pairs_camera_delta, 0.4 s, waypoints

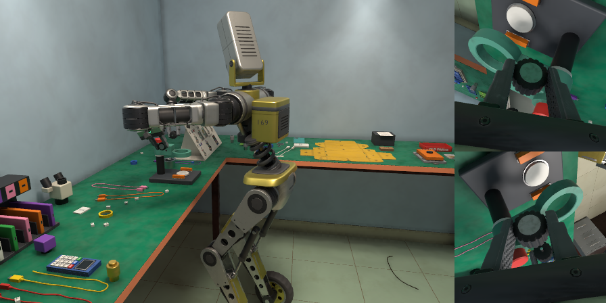R -260 -84 1642, 13 95 -29, 92 -23 -32, 36. L -293 -25 1504, 34 69 64, -94 21 26, 36. Base. Camera 540, -1 -97 -26

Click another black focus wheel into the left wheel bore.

R: position x=-5 y=+25 z=-14 rotation rx=-1.3 ry=-3.4 rz=+1.5 grip=-34 | L: position x=+0 y=+0 z=+0 grip=-36 | base forward=+0 left=+0 turn_left=+0.0
